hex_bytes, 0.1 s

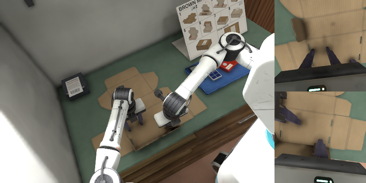R 19 809 373, -8 98 18, 90 0 44, 0. L -136 818 380, 0 100 0, 90 0 44, 53. Base. Camera 833, -12 81 57, 99 15 0

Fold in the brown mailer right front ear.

8A889A80B7FF7A2800FFD80080080080080080094D800800800
